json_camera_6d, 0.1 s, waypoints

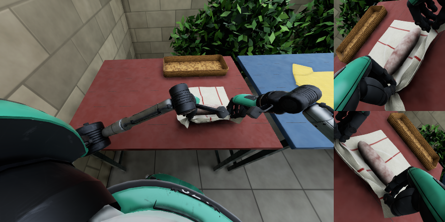R 278 21 498, 4 62 78, -35 -72 59, 0, tips 18 46 120, 21 60 126, 4 56 125, -12 51 122, -28 53 109. L 100 23 500, 3 63 78, -40 72 -57, 0, tips 16 -43 122, 21 -52 126, 2 -47 125, -12 -47 122, -28 -49 109. Base. Camera 512, -4 -58 -81
{"right": {"position": [0.278, 0.021, 0.498], "rotation": [-0.936, 0.299, -0.188, -0.351, -0.725, 0.593], "gripper": 0.000, "thumb": [0.018, 0.046, 0.120], "index": [0.021, 0.060, 0.126], "middle": [0.004, 0.056, 0.125], "ring": [-0.012, 0.051, 0.122], "little": [-0.028, 0.053, 0.109]}, "left": {"position": [0.100, 0.023, 0.500], "rotation": [0.917, 0.290, -0.274, -0.397, 0.721, -0.567], "gripper": 0.000, "thumb": [0.016, -0.043, 0.122], "index": [0.021, -0.052, 0.126], "middle": [0.002, -0.047, 0.125], "ring": [-0.012, -0.047, 0.122], "little": [-0.028, -0.049, 0.109]}, "base": [0.000, 0.000, 0.000]}

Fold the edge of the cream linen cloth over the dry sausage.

{"right": {"position": [0.278, 0.021, 0.497], "rotation": [-0.936, 0.300, -0.187, -0.351, -0.726, 0.592], "gripper": 0.000, "thumb": [0.019, 0.064, 0.111], "index": [0.020, 0.041, 0.119], "middle": [0.005, 0.049, 0.121], "ring": [-0.012, 0.051, 0.122], "little": [-0.028, 0.053, 0.109]}, "left": {"position": [0.100, 0.024, 0.500], "rotation": [0.917, 0.291, -0.272, -0.397, 0.723, -0.565], "gripper": 0.000, "thumb": [0.019, -0.065, 0.110], "index": [0.019, -0.031, 0.117], "middle": [0.005, -0.038, 0.120], "ring": [-0.012, -0.048, 0.122], "little": [-0.028, -0.050, 0.109]}, "base": [0.000, 0.001, -0.001]}
